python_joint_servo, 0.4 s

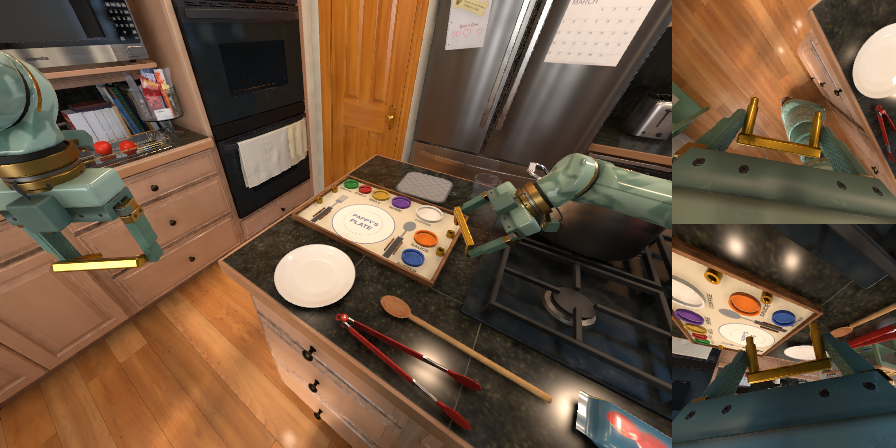R joints 96 64 -100 78 -68 71 -110, 550 -341 130, 23 62 -75, -97 8 -23, 103. L joints 137 58 -118 113 147 -109 84, 411 290 249, -1 0 -100, 0 -100 0, 103. Torso joints 370. Base. Head -4 39. Camera 140 -7 504, 77 -6 -63, -8 -100 0
right.servo_j([1.677, 1.114, -1.750, 1.356, -1.190, 1.245, -1.919])
right.gripper.move(0.103)
left.servo_j([2.390, 1.008, -2.066, 1.969, 2.574, -1.899, 1.473])
left.gripper.move(0.103)
torso.move(0.370)
base.move(0.000, 0.000, 0.000)
head.move(-0.078, 0.681)

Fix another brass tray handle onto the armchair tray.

right.servo_j([1.562, 1.088, -1.730, 1.248, -0.954, 1.049, -1.803])
right.gripper.move(0.093)
left.servo_j([2.391, 1.008, -2.066, 1.969, 2.576, -1.901, 1.473])
left.gripper.move(0.093)
